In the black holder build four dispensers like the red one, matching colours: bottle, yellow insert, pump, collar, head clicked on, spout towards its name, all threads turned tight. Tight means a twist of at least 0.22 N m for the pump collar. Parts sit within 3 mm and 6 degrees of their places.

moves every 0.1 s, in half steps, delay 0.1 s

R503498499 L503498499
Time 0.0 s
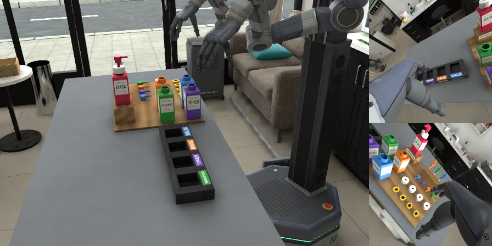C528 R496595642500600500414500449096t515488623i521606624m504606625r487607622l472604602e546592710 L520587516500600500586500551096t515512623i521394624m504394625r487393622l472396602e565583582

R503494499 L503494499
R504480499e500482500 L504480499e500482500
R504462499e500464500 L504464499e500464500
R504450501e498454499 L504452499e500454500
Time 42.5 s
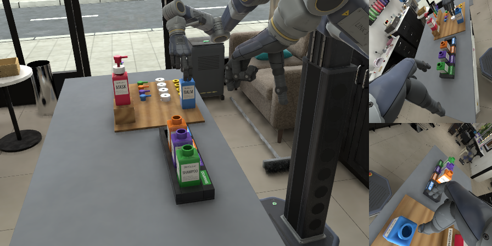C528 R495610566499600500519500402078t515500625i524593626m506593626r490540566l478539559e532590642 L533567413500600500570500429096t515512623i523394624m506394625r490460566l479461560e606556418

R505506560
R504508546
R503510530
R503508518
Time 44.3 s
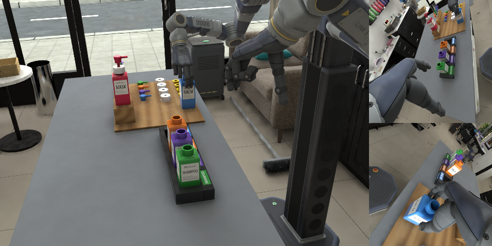C528 R496626580501600500518500402064t515505625i523585626m506583626r490540566l478539559e549596643 L533567412500600500570500429096t515512623i523394624m506394625r490460566l479461560e606556418

Rt500503500i500496500m500495500
R502500500t500503500i500495500m500494500
Rt500503500i500495500m500494500
Rt500499500i500495500m500499500
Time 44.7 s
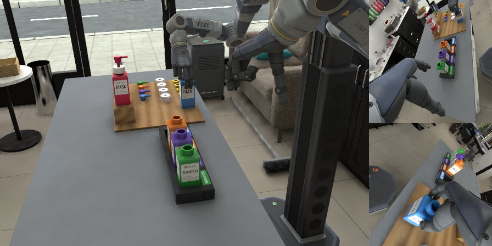C528 R496626580500600500518500402055t515508625i523580626m506577626r490540566l478539559e550596643 L533567412500600500570500429096t515512623i523394624m506394625r490460566l479461560e606556418

Ri500494500
Ri500499500m500498500
Rt501510499i500497499m500494498r500500499l501500499
Rt501520498i499493498m500490497r500500497l501500497
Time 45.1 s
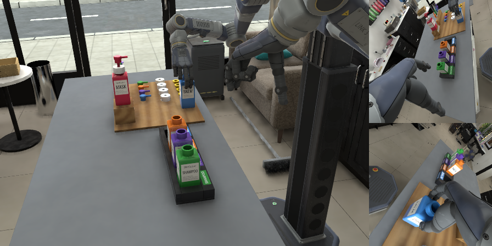C528 R496626580500600500518500402054t515506625i524575626m506576626r490540566l478539559e550596643 L533567412500600500570500429096t515512623i523394624m506394625r490460566l479461560e606556418

Rt501525497i499489498m500488496
Rr500500497l501500497
R502498502t501525497i499487498m500486496r500500497
R502486500r500500497l500500498
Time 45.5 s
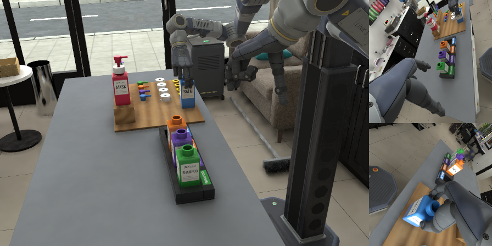C528 R496626580500600500518500402050t515509624i524575625m506574625r490540563l479539556e550596643 L532567412500600500570500429096t515512623i523394624m506394625r490460566l479461560e606556418

R500474494i499488498r500500497l500500498
R497468474
R492466452m499487497r500501497l500501498
R488470423e431490487
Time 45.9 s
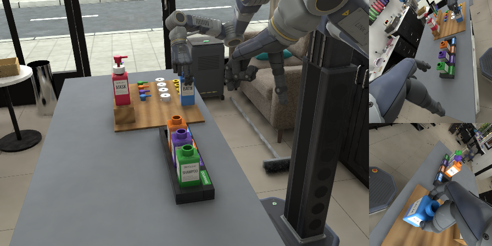C528 R495622577500600500518500402050t515508624i524574625m507573625r490540559l479540554e546595643 L533567413500600500570500429096t515512623i523394624m506394625r490460566l479461560e606556418

R485478403e415488474
R483482395500498502500t502526497r500501499l500501499e412488462
R483482395498496502500e412486452
R485484395e415482444
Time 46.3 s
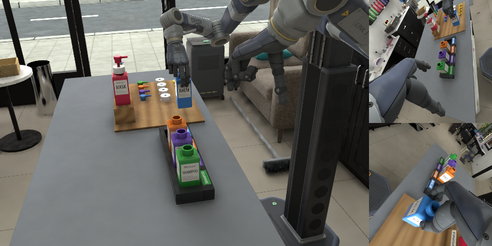C528 R492617557500600500519500402050t515508624i524574625m506573626r490541557l478541552e529592638 L532567412500600500570500429096t515512623i523394624m506394625r490460566l479461560e606556418

R485484395498498500500r499501499l500501499
R483490395500496502500
R483498397
R484502409
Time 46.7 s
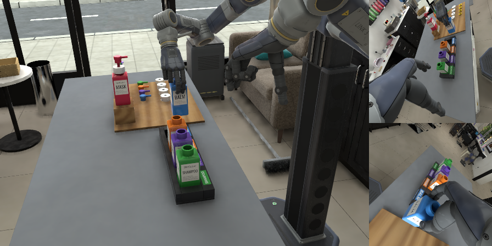C528 R488614534500600500522500402050t515508624i524574625m506573626r490542556l478542551e511588624 L533567412500600500570500429096t515512623i523394624m506394625r490460566l479461560e607556418

R486506423498500500500e461484442
R489508439
R492508456498500502500
R495506472
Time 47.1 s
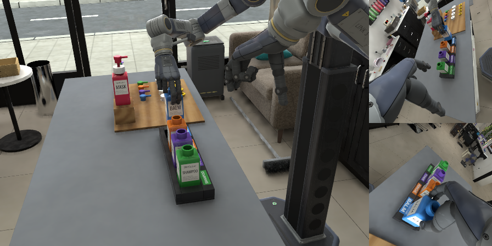C528 R485615516500600500523500403050t515508624i524574625m506573626r490542556l478542551e501584610 L533567412500600500570500429096t515512623i523394624m506394625r490460566l479461560e607556418

R497504484
hold
hold
R502500504
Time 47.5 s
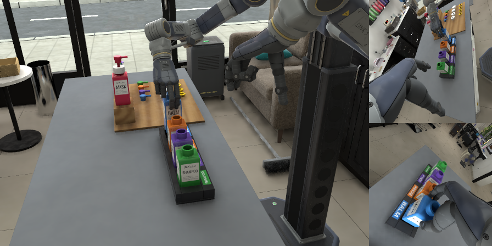C528 R484616511500600500523500403050t515508624i524574625m506573626r490542556l478542551e500584606 L533567412500600500570500429096t515512623i523394624m506394625r490460566l479461560e607556418

hold
hold
hold
R502504502
R502510500
